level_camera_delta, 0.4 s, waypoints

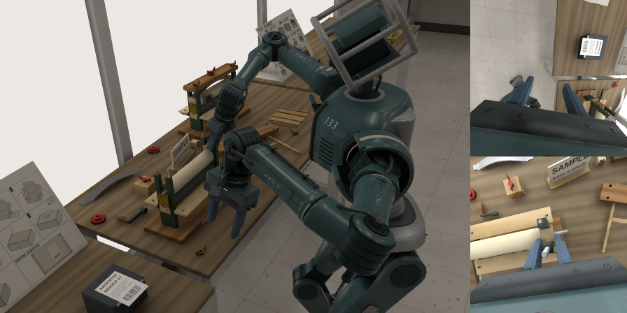R -116 799 1424, -35 92 20, 50 0 87, 25. L -62 679 849, -24 97 1, -74 -19 64, 58. Base. Camera 986, -3 51 86, 100 5 0

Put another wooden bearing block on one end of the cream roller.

R501506500500500500475 L500500500 B500500500
